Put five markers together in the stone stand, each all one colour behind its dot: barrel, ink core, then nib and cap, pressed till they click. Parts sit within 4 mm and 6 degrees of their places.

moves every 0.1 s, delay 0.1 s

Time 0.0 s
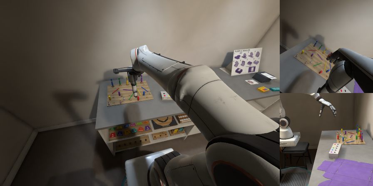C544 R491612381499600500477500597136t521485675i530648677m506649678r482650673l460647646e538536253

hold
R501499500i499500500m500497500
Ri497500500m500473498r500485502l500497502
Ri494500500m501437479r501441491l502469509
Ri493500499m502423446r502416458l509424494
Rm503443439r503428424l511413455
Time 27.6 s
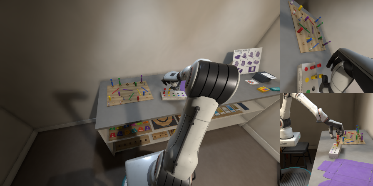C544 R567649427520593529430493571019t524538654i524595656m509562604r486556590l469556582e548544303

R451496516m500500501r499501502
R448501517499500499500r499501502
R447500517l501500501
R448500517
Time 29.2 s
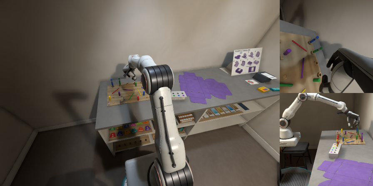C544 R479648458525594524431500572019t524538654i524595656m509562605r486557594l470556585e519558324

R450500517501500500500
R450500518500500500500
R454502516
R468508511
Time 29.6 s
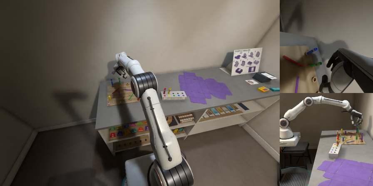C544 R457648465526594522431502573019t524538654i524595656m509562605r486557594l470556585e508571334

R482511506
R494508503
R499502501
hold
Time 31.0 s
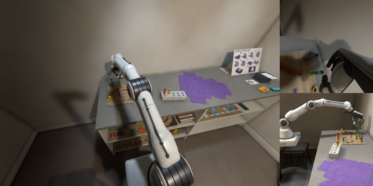C544 R450652468525594523431500572019t524538654i524595656m509562605r486557594l470556585e503581338

R501499499
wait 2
R501505498t500504500i500496500
R501511498t500505500
R500515498i501495500
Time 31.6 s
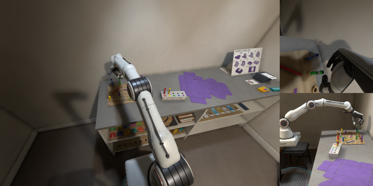C544 R450653468525594523431500572018t524539654i524595656m509562605r486557594l470556585e503581338

R500514498i501495500
R501512498t500501500i501495500
R501508499t500501500i500495500
R501504499t500502500i500495500
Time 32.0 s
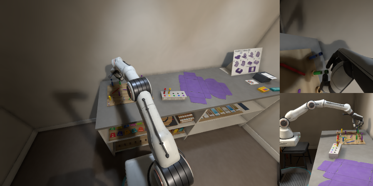C544 R450659467525594523431501572011t524543654i525589656m509562605r486557594l470556585e502581338

Rt500503500i500495500
Rt500504500i501495500
Rt500504500i501495500
Rt500504500i501495500
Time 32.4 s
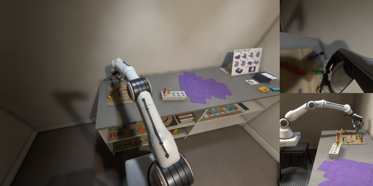C544 R450661467525594523431500572005t524546654i525584657m509562605r486557594l470556585e502582339

Rt500499500i500498500
Rt500501499i500498498r500500499l500500499
Rt500503498i500496497m500500496r500501496l500500497
R501498499t501506498i501495497r500500496l501500496
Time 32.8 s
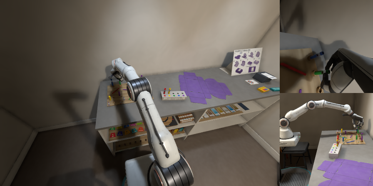C544 R450661467525594523431500572003t524547655i526581657m509562605r486557594l470556585e502582339

R501491499m500500495r500500496l501501496
R501483500t501506498i501495498m500500495r500500496l501501496
R501476500r500501496
R502475499t501506498m500500496r500501496l501501497
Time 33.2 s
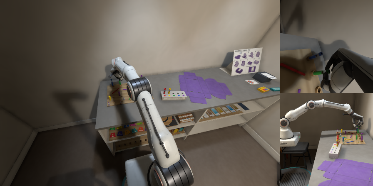C544 R450657467525594523431500572001t524548654i526580656m509562599r486557588l470557580e502581338

R501482499m500500496r500501496l500501497
R501493499
Rm500500496r500501496l500501497
Rm500500496l500501497
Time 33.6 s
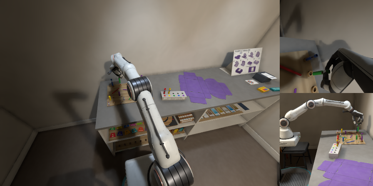C544 R450651467525594523431500572001t524549654i526580656m509562594r486558584l469558576e503580338

R503498498
R512496495m500501497r499502498l500501498
R524493492
R537490489
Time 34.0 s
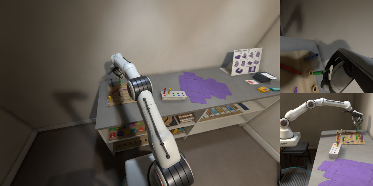C544 R452651467525594523431501572001t524549654i526580656m509562590r486559581l469559573e504578337

R547489485500501501500
R551488483
R551488483500500500500
R551488483
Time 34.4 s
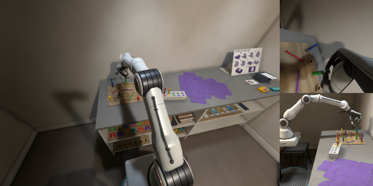C544 R470646461524594524432499573002t524549654i526580656m509563589r486560580l469560572e513563329

R550489484
R551488484
R551488484499500500500
R551488484
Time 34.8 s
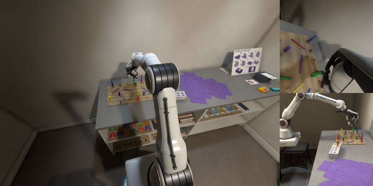C544 R491642454524594525431498573002t524549654i526580656m509563589r486560580l469560572e523553320

R551489483
R551489483
R551488484
R550488485
